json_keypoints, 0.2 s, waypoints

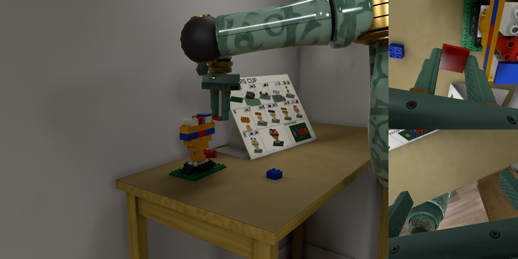R 543 -361 1188, 0 0 -100, 0 -100 0, 110. L 502 239 977, 1 1 -100, 100 5 1, 31. Base. Camera -269 876 1134, 80 -57 -19, -58 -81 -2
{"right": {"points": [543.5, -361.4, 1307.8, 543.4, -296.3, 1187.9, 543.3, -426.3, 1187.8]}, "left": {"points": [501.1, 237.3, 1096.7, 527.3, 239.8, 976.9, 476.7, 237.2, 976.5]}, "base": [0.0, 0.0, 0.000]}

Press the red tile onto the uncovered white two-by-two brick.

{"right": {"points": [543.4, -360.6, 1307.4, 543.3, -295.5, 1187.4, 543.3, -425.5, 1187.3]}, "left": {"points": [515.7, 263.4, 1112.0, 536.8, 267.0, 992.1, 496.4, 262.4, 991.8]}}
